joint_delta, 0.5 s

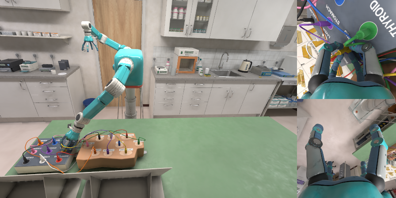R joints 104 45 -53 91 113 -115 -13, 398 -125 1395, -1 0 -100, 0 100 0, 126, tips 0 -73 123, 72 0 123, 0 72 123, -72 0 123. L joints 9 86 -52 86 -152 26 -41, 377 696 928, 51 37 -78, 6 -92 -40, 23, tips 0 18 122, 19 0 123, 0 -19 123, -15 0 121. Torso joints 617. Base. Camera -63 1352 1625, -9 -88 -47, -100 8 5

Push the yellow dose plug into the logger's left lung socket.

R500501500501500500500500t500500500m500500500 L481530514543494512521495t500499497i486500493m500514492r504500495 B500500500
